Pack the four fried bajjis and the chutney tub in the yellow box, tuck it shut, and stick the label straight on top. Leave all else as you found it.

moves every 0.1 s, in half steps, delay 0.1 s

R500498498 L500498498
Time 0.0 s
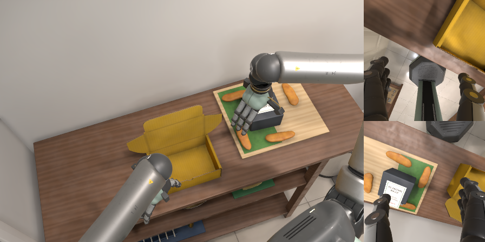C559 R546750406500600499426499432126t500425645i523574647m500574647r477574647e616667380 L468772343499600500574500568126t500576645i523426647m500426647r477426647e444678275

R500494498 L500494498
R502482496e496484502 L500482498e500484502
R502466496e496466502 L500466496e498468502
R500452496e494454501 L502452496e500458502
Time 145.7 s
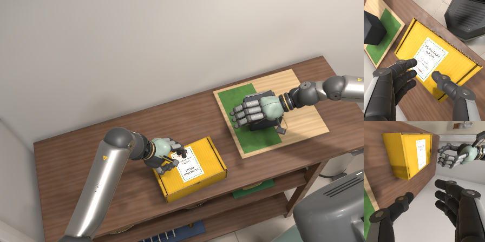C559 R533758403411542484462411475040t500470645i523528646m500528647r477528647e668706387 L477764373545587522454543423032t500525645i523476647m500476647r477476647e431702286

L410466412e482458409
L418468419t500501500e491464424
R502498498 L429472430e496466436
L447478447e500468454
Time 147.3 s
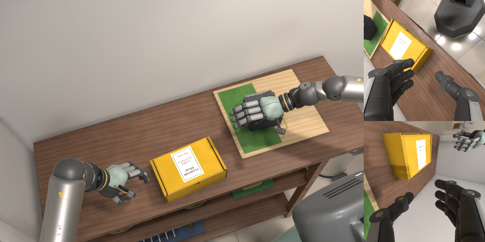C559 R533758403411542484462411475040t500470645i523528646m500528647r477528647e668707387 L451755348545587521454543423040t500530645i523472646m500472646r477472646e427689258

done
